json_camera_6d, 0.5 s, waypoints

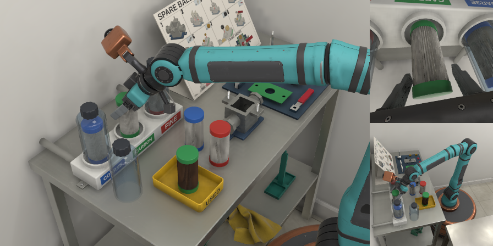R -171 -48 1309, -61 42 67, -35 63 -70, 74. Camera 1815, -2 -75 -66
{"arm": {"position": [-0.171, -0.048, 1.309], "rotation": [0.713, 0.660, 0.238, -0.346, 0.625, -0.700], "gripper": 0.074}}

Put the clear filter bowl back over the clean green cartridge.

{"arm": {"position": [-0.123, -0.068, 1.226], "rotation": [0.845, 0.514, 0.148, -0.266, 0.644, -0.717], "gripper": 0.074}}
